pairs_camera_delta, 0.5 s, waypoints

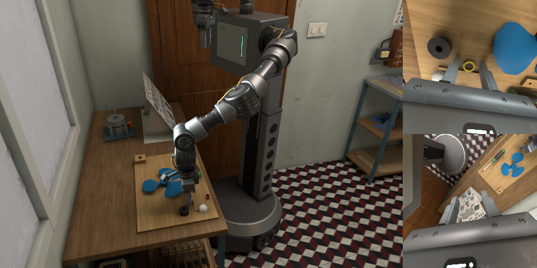R 19 -382 1230, 2 85 52, -34 49 -80, 48. L -55 254 1155, 2 85 52, -19 -51 84, 42. Base. Camera 842, -2 -86 -52

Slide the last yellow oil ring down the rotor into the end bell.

R: position x=+0 y=+0 z=+0 | L: position x=+0 y=+0 z=+0 grip=-22 | base forward=+0 left=+0 turn_left=+0.0
